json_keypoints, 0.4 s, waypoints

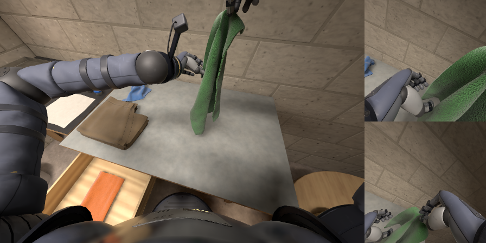R 483 -109 1310, 30 -15 -94, 84 -43 33, 0, tips 16 39 124, 22 52 126, 8 49 126, -13 48 121, -28 49 110. L 537 -77 1134, 21 -84 -50, -97 -24 0, 38, tips 15 -20 124, 21 -73 125, 4 -73 125, -12 -74 121, -28 -76 109. Base. Head 0 53. Camera 125 0 1367, 61 0 -80, 0 -100 0
{"right": {"points": [447.2, -91.0, 1423.6, 474.5, -104.5, 1307.1, 491.3, -113.0, 1313.7], "thumb": [16.0, 38.8, 124.2], "index": [21.9, 52.1, 126.2], "middle": [7.7, 49.3, 126.2], "ring": [-12.9, 47.5, 121.4], "little": [-27.9, 48.6, 109.6]}, "left": {"points": [512.2, 24.1, 1193.1, 508.7, -84.1, 1133.7, 564.9, -70.3, 1133.6], "thumb": [15.3, -20.4, 124.0], "index": [21.0, -73.1, 125.3], "middle": [3.8, -73.3, 125.1], "ring": [-12.1, -74.1, 121.2], "little": [-28.0, -75.9, 109.5]}, "base": [0.0, 0.0, 0.000], "head": [0.000, 0.919]}

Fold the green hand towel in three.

{"right": {"points": [447.1, -90.9, 1423.7, 474.4, -104.4, 1307.2, 491.2, -113.0, 1313.8], "thumb": [19.1, 72.5, 107.0], "index": [19.0, 30.8, 116.2], "middle": [4.7, 38.5, 120.3], "ring": [-12.9, 48.4, 121.4], "little": [-27.8, 48.5, 109.6]}, "left": {"points": [512.0, 24.4, 1193.2, 512.6, -82.8, 1133.9, 560.7, -71.0, 1133.8], "thumb": [15.3, -24.4, 124.0], "index": [21.0, -68.1, 125.3], "middle": [3.8, -68.3, 125.1], "ring": [-12.1, -70.1, 121.2], "little": [-28.0, -71.9, 109.5]}, "head": [-0.001, 0.919]}
